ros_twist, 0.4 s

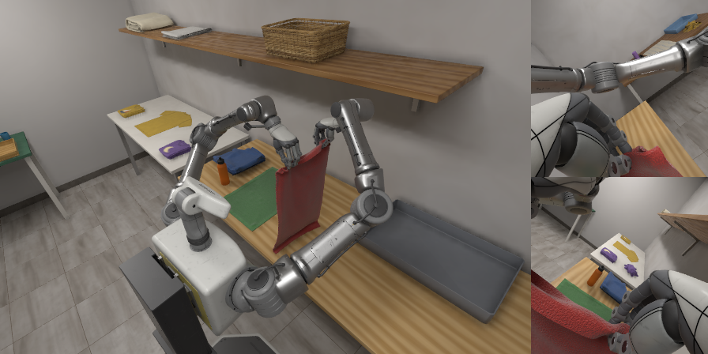R 664 -8 528, 1 18 -98, 8 98 18, 1, tips 18 47 131, 26 64 135, 6 65 135, -12 59 131. L 474 10 529, -2 -17 -98, 8 98 -17, 0, tips 18 -47 132, 25 -63 135, 6 -62 135, -11 -58 132. Base. Camera -189 -608 1131, 54 61 -58, 70 -71 -9

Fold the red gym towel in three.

right_twist: {linear: {x: -0.007, y: -0.077, z: -0.049}, angular: {x: -0.02, y: 0.01, z: 0.00}}
right_gripper: {position: 0.000}
right_thumb: {thumb_x: 0.000, thumb_y: 0.000, thumb_z: 0.000}
right_index: {index_x: 0.000, index_y: 0.000, index_z: 0.000}
right_middle: {middle_x: 0.000, middle_y: 0.000, middle_z: 0.000}
right_ring: {ring_x: 0.000, ring_y: 0.000, ring_z: 0.000}
left_twist: {linear: {x: -0.006, y: -0.079, z: -0.049}, angular: {x: 0.01, y: 0.00, z: 0.00}}
left_gripper: {position: 0.000}
left_thumb: {thumb_x: 0.000, thumb_y: 0.000, thumb_z: 0.000}
left_index: {index_x: 0.000, index_y: 0.000, index_z: 0.000}
left_middle: {middle_x: 0.000, middle_y: 0.000, middle_z: 0.000}
left_ring: {ring_x: 0.000, ring_y: 0.000, ring_z: 0.000}
cmd_vel: {linear: {x: 0.000, y: 0.000}, angular: {z: 0.000}}
